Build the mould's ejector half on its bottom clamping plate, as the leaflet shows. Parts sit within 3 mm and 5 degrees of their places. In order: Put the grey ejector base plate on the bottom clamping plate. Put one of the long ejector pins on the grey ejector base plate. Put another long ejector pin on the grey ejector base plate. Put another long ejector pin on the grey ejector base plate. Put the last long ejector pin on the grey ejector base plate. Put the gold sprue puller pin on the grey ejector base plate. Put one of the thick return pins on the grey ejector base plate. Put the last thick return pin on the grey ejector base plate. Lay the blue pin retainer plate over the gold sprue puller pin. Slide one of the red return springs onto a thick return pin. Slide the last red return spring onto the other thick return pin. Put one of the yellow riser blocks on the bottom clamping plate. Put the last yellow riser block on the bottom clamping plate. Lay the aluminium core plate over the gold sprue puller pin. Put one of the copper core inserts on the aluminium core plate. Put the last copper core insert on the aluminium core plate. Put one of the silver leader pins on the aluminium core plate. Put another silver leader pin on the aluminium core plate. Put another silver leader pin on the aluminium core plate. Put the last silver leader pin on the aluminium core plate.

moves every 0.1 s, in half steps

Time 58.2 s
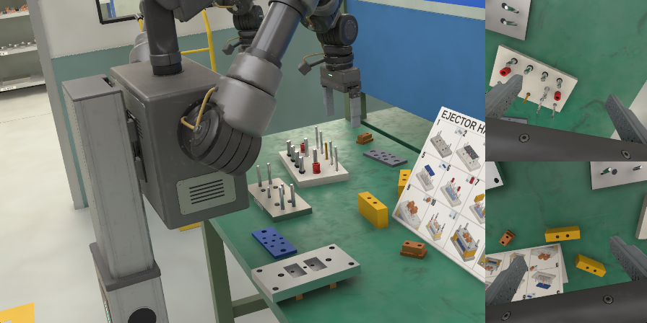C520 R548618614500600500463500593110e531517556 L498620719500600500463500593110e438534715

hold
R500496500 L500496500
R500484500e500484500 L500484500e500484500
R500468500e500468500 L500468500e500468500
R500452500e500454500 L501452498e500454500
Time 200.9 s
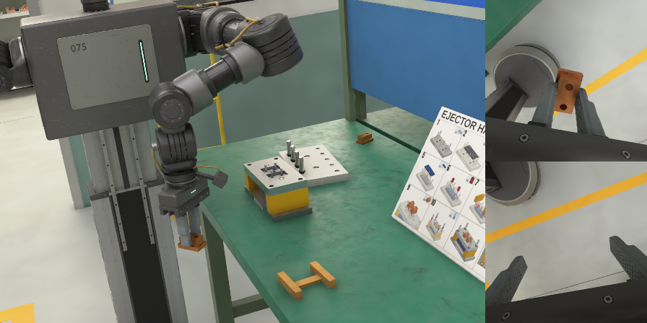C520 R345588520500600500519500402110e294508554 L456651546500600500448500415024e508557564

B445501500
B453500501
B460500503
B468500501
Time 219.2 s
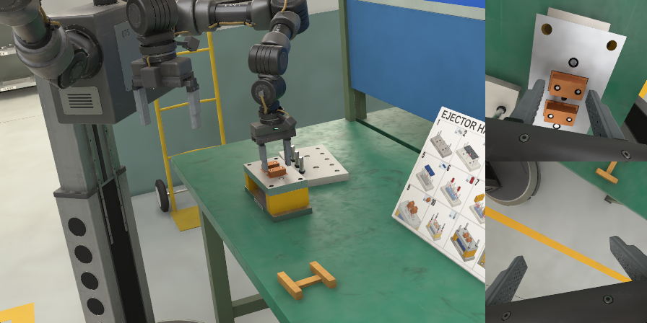C520 R456588545500600500587500451110e397508528 L507655650500600500405500469055e528563700

L525444555500498500489e512444556
L538478582500496500500e515464578
L545514592500494500493e516492591
L546536596500494500500
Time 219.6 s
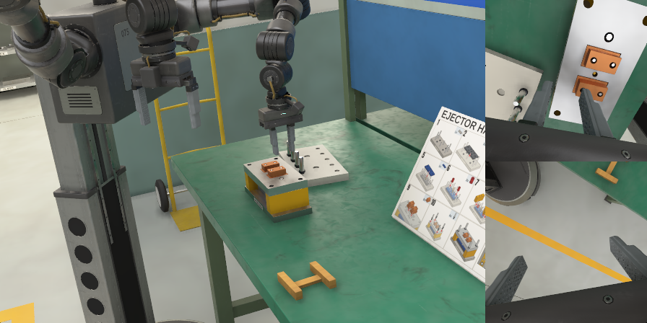C520 R456588545500600500587500451110e397508528 L514653665500600500406500466037e531556714

L547542597500496500494
L547542597500496500500
L545540592500496500497
L536532576500496500500
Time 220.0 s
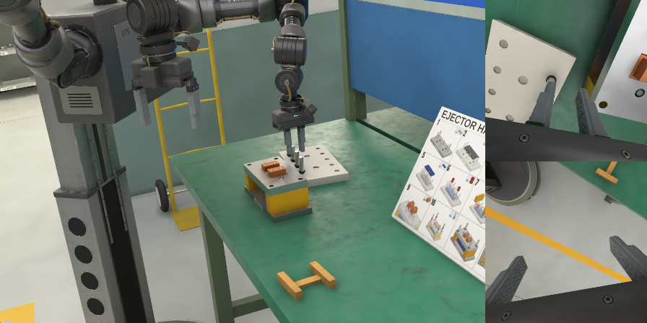C520 R456588545500600500587500451110e397508528 L523661683500600500407500464028e532561733

L526524557
L514512529500498500500
hold
hold
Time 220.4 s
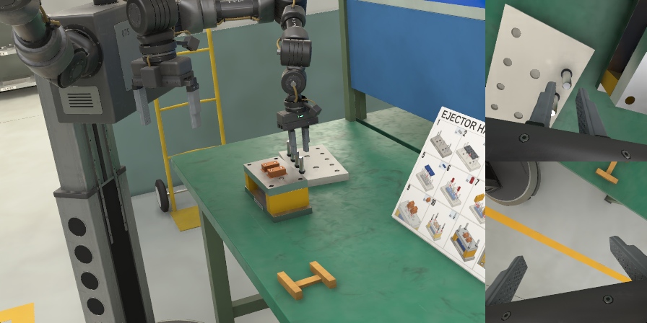C520 R456588545500600500587500451110e397508528 L526663689500600499407500463028e531563741

hold
hold
L500522500
L502542499
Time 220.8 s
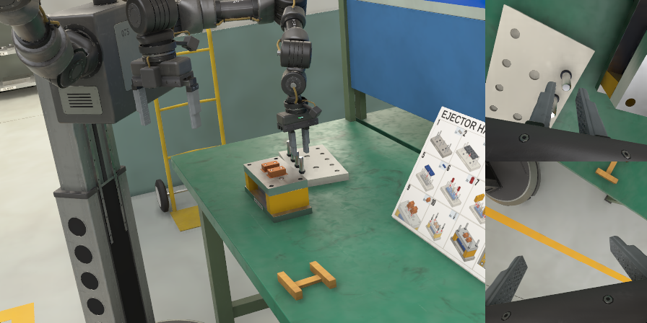C520 R456588545500600500587500451110e397508528 L526665688500600500407500463028e531564741

L500554500e499534483
L502546499
L499528498
L498512501
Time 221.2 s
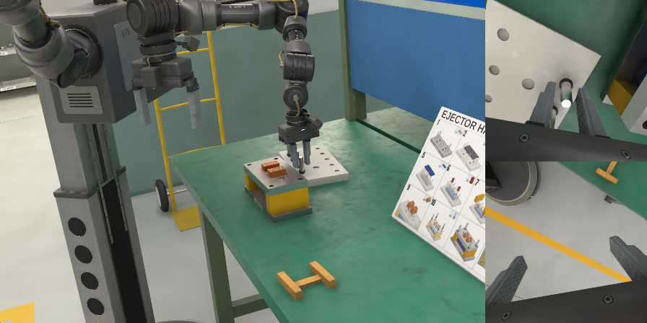C520 R456588545500600500587500451110e397508528 L526673688500600500407500463028e531569739

L500500500
L500500500500500500480
L500500500
hold
